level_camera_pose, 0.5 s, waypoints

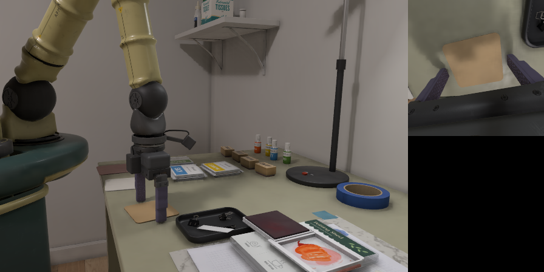R -112 271 655, -1 100 0, 50 1 -87, 109. Camera 285, 0 18 98, 100 -1 0
R472568414499600500550501413109

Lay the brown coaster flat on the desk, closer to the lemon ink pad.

R472568414499600500550501413087
